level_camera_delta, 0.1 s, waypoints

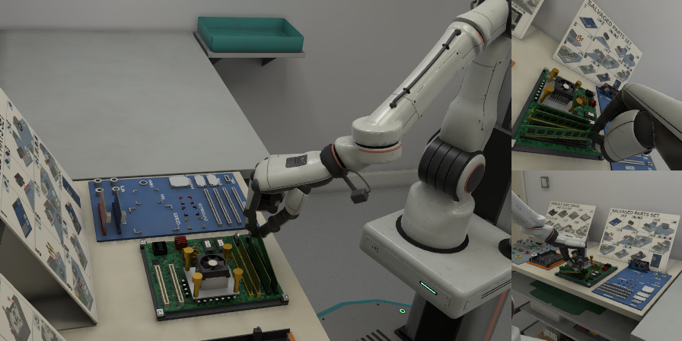R 89 718 1031, -19 98 8, -98 -20 8, 0, tips 18 63 174, 23 80 178, 9 63 89, -14 59 79, -31 59 72. Base. Camera 791, 5 49 87, 99 -11 0

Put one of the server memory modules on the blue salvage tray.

R504506480511465493500t505499501i500496499m500501499r500501500l501500500 B499500500
